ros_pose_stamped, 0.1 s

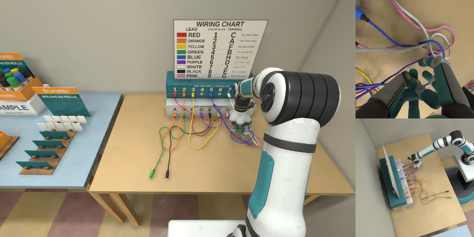R 584 -129 900, -10 -14 -99, -96 27 6, 26, tips 0 25 105, 26 -8 147, 15 22 147, 5 -11 125, 23 9 79. Base. Head 0 45. Camera 24 186 1557, 71 0 -71, 0 -100 0
pose: {position: {x: 0.5840, y: -0.1288, z: 0.9000}, orientation: {x: 0.603, y: -0.793, z: 0.027, w: 0.081}}
gripper: {position: 0.0262}
thumb: {thumb_x: 0.0000, thumb_y: 0.0245, thumb_z: 0.1052}
index: {index_x: 0.0256, index_y: -0.0084, index_z: 0.1467}
middle: {middle_x: 0.0155, middle_y: 0.0218, middle_z: 0.1466}
ring: {ring_x: 0.0045, ring_y: -0.0111, ring_z: 0.1248}
little: {little_x: 0.0234, little_y: 0.0094, little_z: 0.0787}
base: {forward: 0.0000, left: 0.0000, turn_left: 0.000}
head: {pan: 0.001, tilt: 0.785}

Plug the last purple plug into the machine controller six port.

pose: {position: {x: 0.5830, y: -0.1284, z: 0.8782}, orientation: {x: 0.603, y: -0.793, z: 0.028, w: 0.081}}
gripper: {position: 0.0341}
thumb: {thumb_x: 0.0000, thumb_y: 0.0276, thumb_z: 0.1001}
index: {index_x: 0.0255, index_y: -0.0082, index_z: 0.1468}
middle: {middle_x: 0.0153, middle_y: 0.0217, middle_z: 0.1467}
ring: {ring_x: 0.0120, ring_y: -0.0169, ring_z: 0.1127}
little: {little_x: 0.0211, little_y: 0.0069, little_z: 0.0917}
